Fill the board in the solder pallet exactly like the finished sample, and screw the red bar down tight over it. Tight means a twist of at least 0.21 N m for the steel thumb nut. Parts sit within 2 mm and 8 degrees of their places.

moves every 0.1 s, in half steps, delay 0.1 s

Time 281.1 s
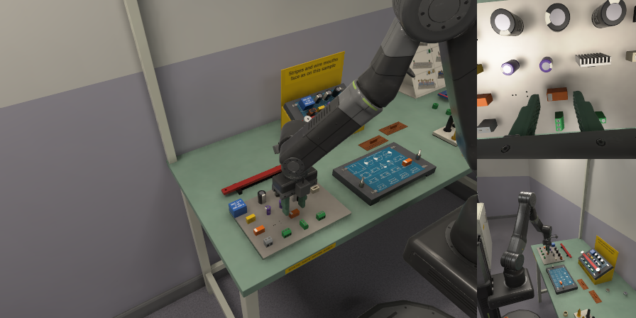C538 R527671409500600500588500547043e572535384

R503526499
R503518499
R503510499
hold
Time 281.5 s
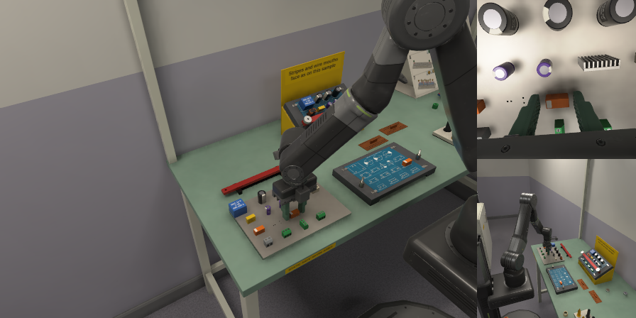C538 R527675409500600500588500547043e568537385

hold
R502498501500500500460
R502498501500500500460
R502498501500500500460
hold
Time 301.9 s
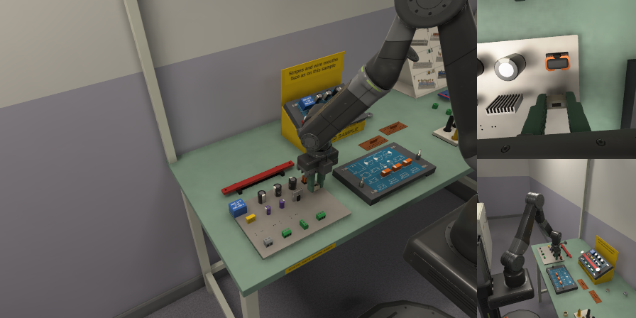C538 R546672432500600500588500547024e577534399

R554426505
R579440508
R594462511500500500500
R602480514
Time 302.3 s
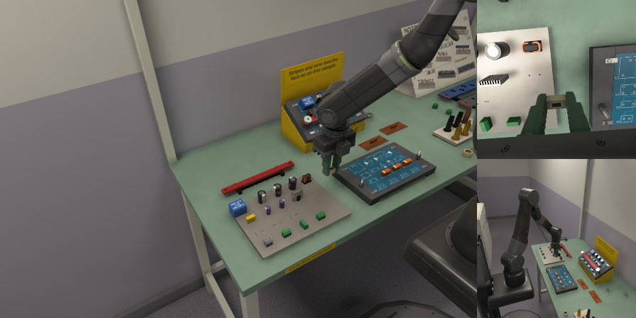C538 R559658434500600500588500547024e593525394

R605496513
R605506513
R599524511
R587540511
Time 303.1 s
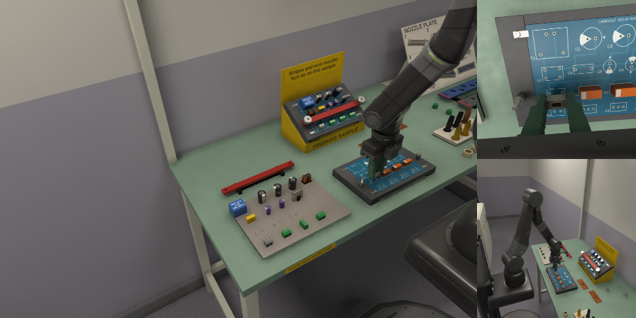C538 R591669438500600500588500547024e602524403

hold
hold
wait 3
R498500499
hold
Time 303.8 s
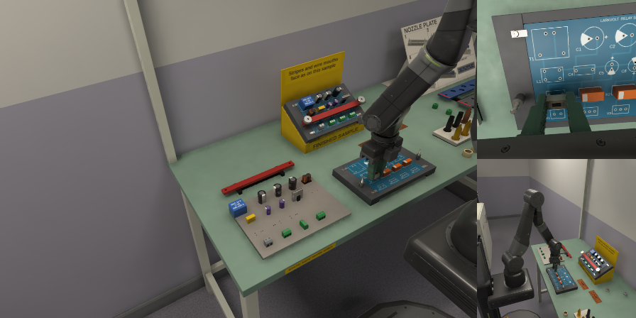C538 R591669438500600500588500547024e601525404

hold
hold
R501502498
R501506498
R501508498
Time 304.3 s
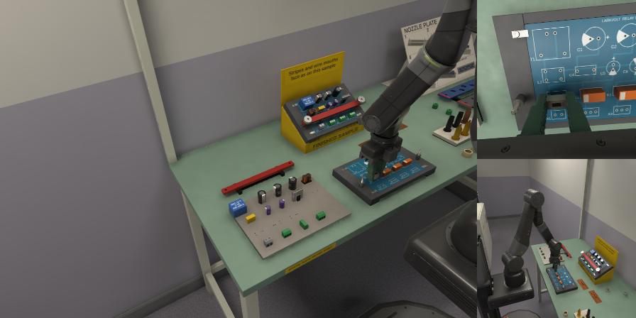C538 R591670437500600500588500547024e600525405

R501508498
hold
hold
hold
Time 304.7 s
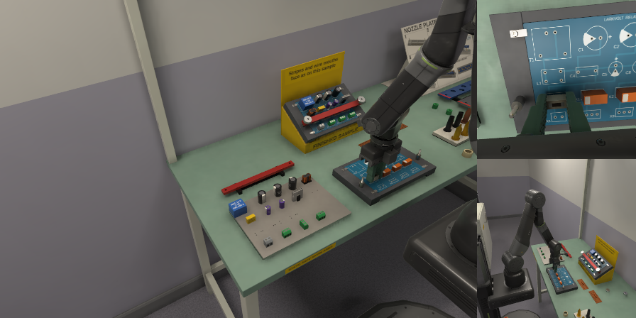C538 R591671437500600500588500547024e599526406

R500502500
R500506500500500500510
R500506500500500500505
hold
hold
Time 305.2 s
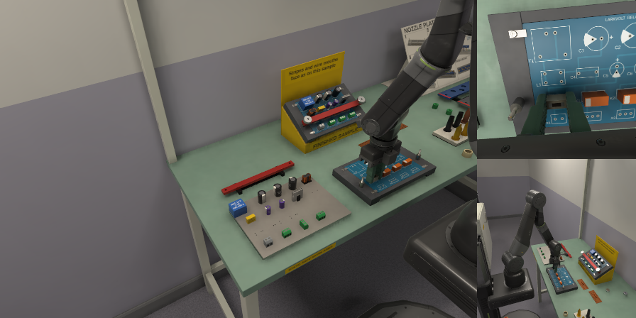C538 R590672437500600500588500547030e598527407

hold
hold
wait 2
R503466499
R498438496
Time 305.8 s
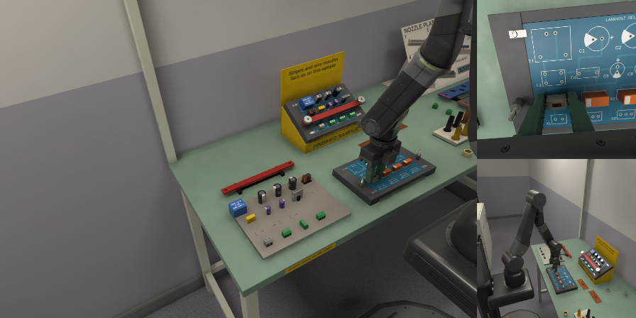C538 R590672438500600500588500547029e598527407

R479434481
R455450467500500500508
R432470451
R418488442
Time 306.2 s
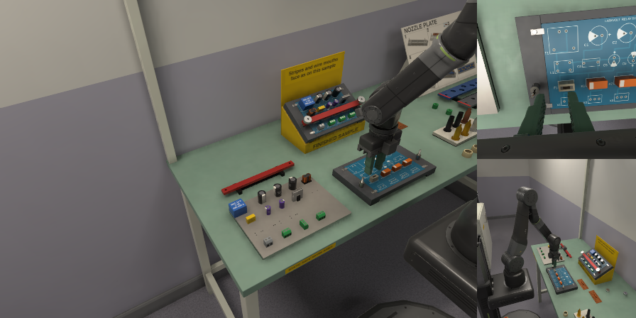C538 R586660434500600500588500547029e607520394

R415498437
R415500437
R413502439
R413508439
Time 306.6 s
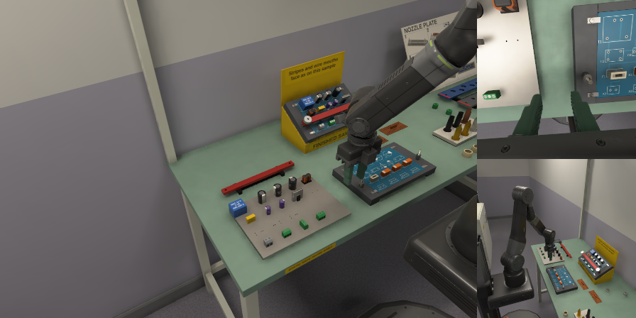C538 R567658421501600501588499547037e601521387

R415520440
R423532443
R443546459
R469552479
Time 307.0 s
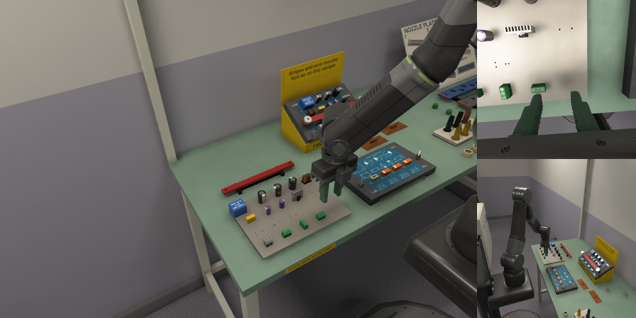C538 R549662409501600501588499547037e589525382

R488534492
hold
R503500499
hold
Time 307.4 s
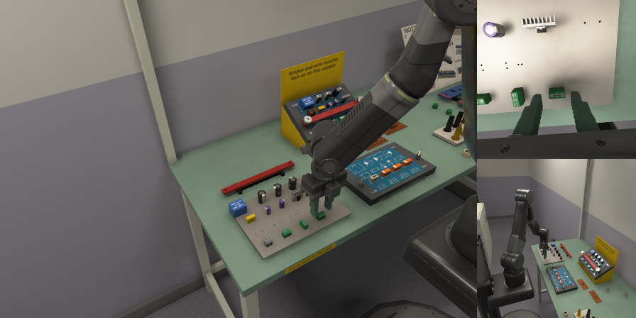C538 R545669406500600500588500547037e581529382

hold
hold
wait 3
R504514501
R504528501
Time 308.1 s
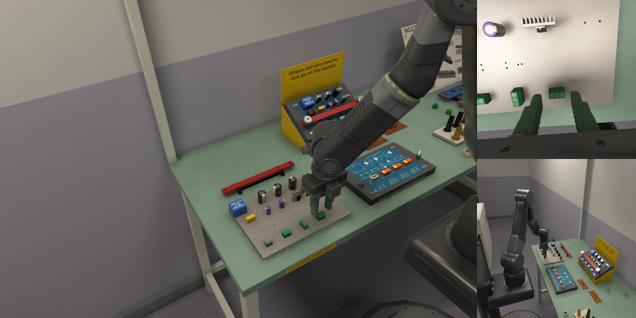C538 R545670406500600500588500547037e581529382

R502530501
R500520500
R503510499
R503502499
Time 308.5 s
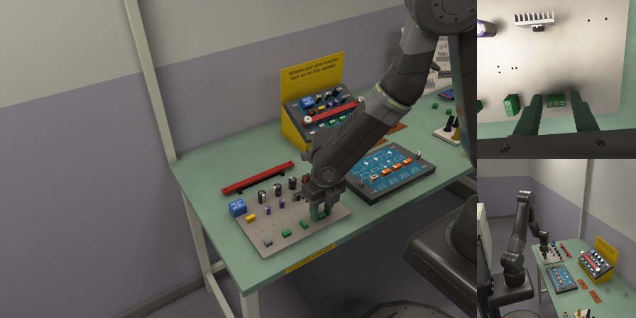C538 R545676406500600500588500547037e575532383

hold
R502498501500500500463
hold
hold
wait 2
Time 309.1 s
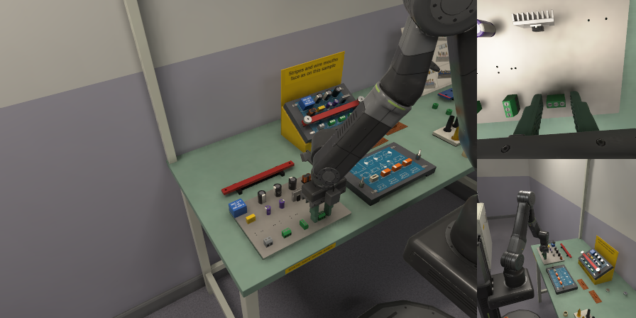C538 R545676406500600500588500547024e575532383

hold
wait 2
R501490498
R506476502
R525458512
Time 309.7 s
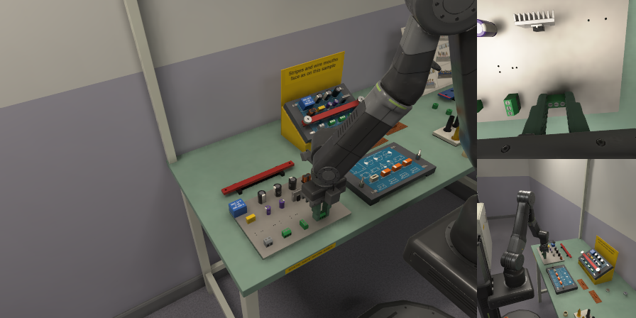C538 R545674406500600500588500547022e576532383

R548448525
R570454536
R586470544
R593482549
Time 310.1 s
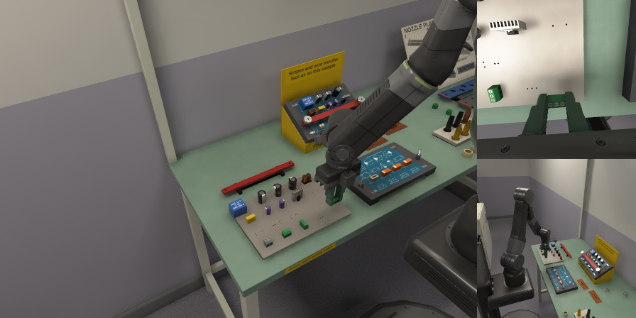C538 R556665412500600500588500547022e588525384

R594488550
R594492550
R594494550
R593498551
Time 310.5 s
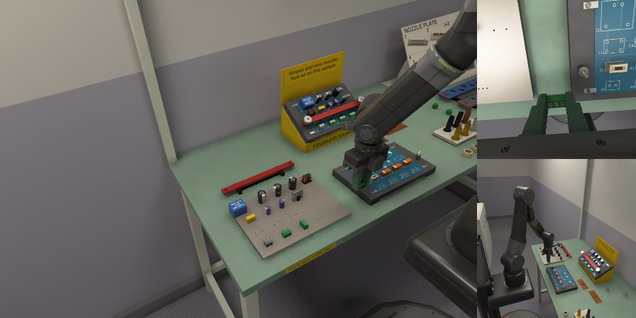C538 R576662422500600499588501547022e600521389

R594500550
R596502551
R595502552
R593504551
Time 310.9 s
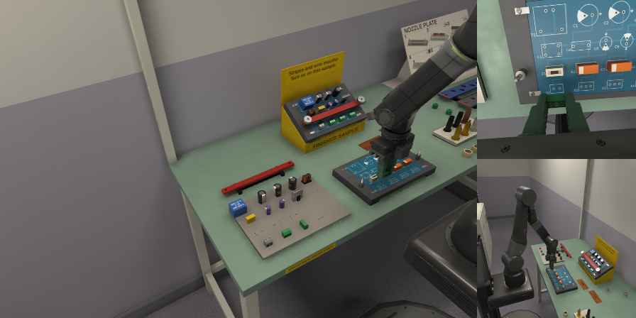C538 R597662432499600499588501547022e609520395

R594506550
R594510550
R590516549
R571526538501500498500
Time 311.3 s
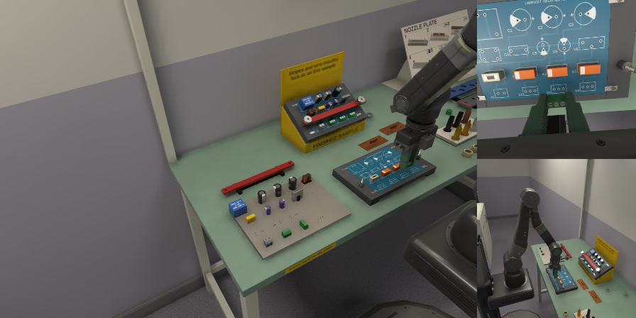C538 R617664443499600500588501547022e616521403

R546532524
R523524513
hold
hold
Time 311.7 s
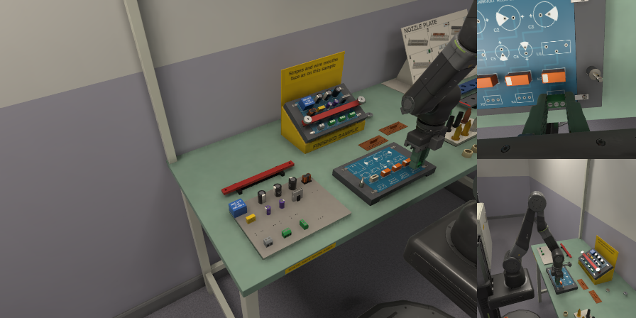C538 R625669447500600500588500547022e619524414

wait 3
R499500497
hold
hold
R498500499
hold
hold
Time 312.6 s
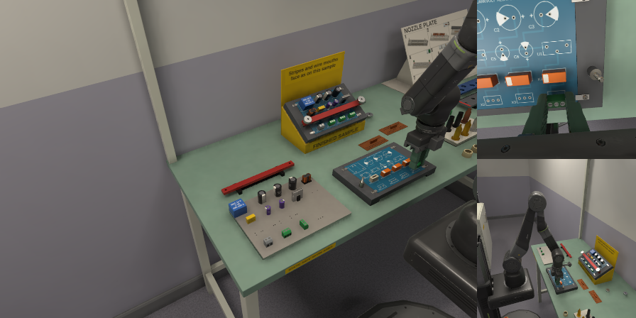C538 R625669447500600500588500547022e619524414

R501502498
R501506498
R501508498
R499508497
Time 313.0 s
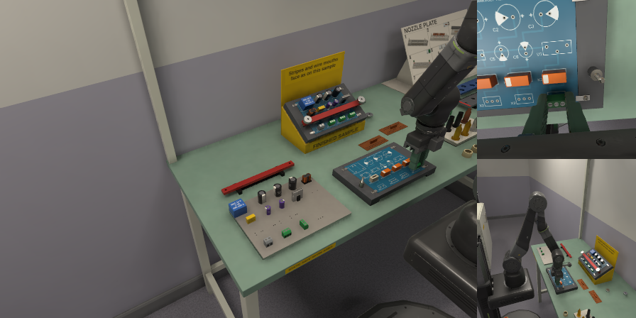C538 R625670447500600500588500547022e619525415

hold
hold
hold
R500504500
R500506500500500500510
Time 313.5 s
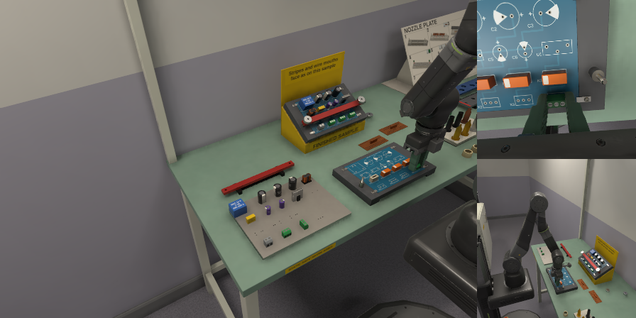C538 R625671447500600500588500547022e618526416

R500504500500500500505
hold
hold
hold
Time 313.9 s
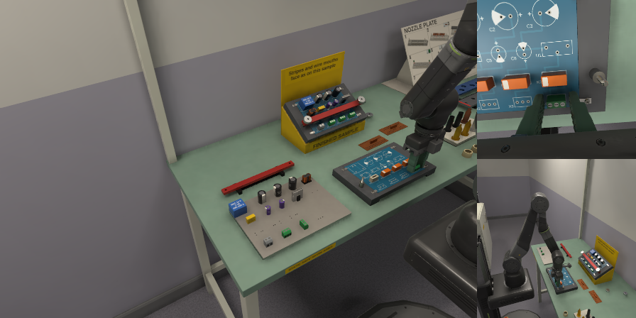C538 R625672447500600500588500547032e618526418

hold
hold
hold
R499468497
R496440495
